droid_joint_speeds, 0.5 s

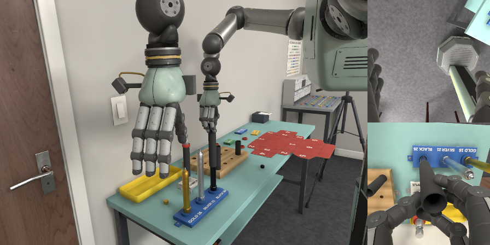R joints 106 28 -120 117 -58 4 100, 443 -91 259, -1 10 -99, 23 97 9, 20, tips 0 -15 141, 23 15 147, 0 23 146, -23 -12 137. L joints 146 73 -143 121 -84 12 -138, 406 420 367, 0 0 -100, 0 -100 0, 126, tips 0 76 145, 23 -74 147, 0 -74 147, -23 -74 147. Torso joints 934. Base. Camera 241 795 524, 32 -91 -26, -95 -32 -4

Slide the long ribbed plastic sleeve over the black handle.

[-0.26, -0.08, -0.13, -0.18, 0.16, -0.21, -0.13, 0.95, 0.000, 0.000, 0.000, 0.000, 0.000, 0.000, 0.000, 0.000, 0.000, 0.000, 0.000, 0.000, -0.01, 0.00, 0.00, 0.00, 0.01, -0.01, 0.00, 0.00, 0.000, 0.000, 0.000, 0.000, 0.000, 0.000, 0.000, 0.000, 0.000, 0.000, 0.000, 0.000, 0.003, 0.000, 0.000, 0.000]
